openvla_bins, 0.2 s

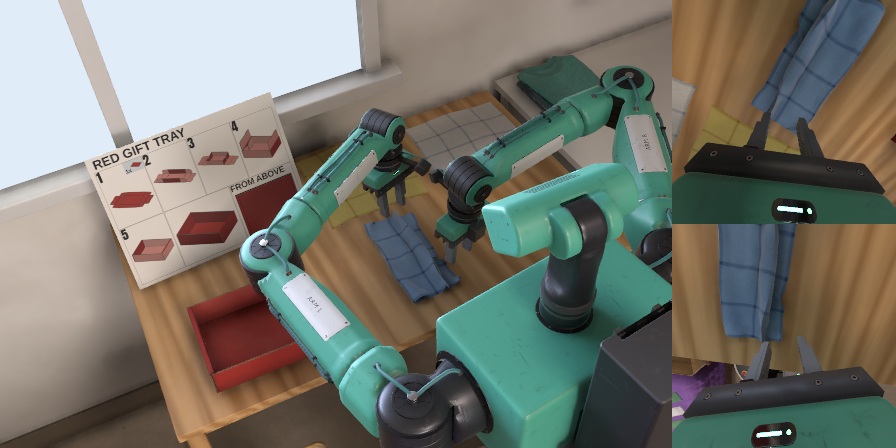R 251 55 1575, 4 65 76, 74 -53 41, 39. L 124 -40 1684, 15 72 68, -73 55 -42, 39. Base. Camera 2040, -9 -68 -72

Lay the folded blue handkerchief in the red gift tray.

129 121 133 129 105 111 90 121 136 120 121 113 105 90 128 128 128
